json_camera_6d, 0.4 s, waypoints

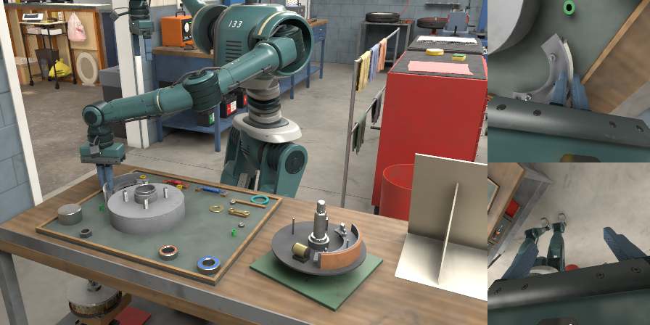R -357 -382 1572, 0 92 39, -51 -33 79, 110. L -387 63 1258, 0 92 38, -99 -5 12, 8. Base. Camera 1444, 0 -92 -39
{"right": {"position": [-0.357, -0.382, 1.572], "rotation": [-0.860, 0.199, -0.470, -0.511, -0.331, 0.793], "gripper": 0.110}, "left": {"position": [-0.387, 0.063, 1.258], "rotation": [-0.128, 0.380, -0.916, -0.992, -0.046, 0.119], "gripper": 0.008}, "base": [0.000, 0.000, 0.000]}

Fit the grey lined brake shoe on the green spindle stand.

{"right": {"position": [-0.357, -0.382, 1.572], "rotation": [-0.860, 0.199, -0.470, -0.511, -0.332, 0.793], "gripper": 0.110}, "left": {"position": [-0.388, 0.060, 1.257], "rotation": [-0.127, 0.380, -0.916, -0.992, -0.046, 0.119], "gripper": 0.000}, "base": [0.000, 0.000, 0.000]}
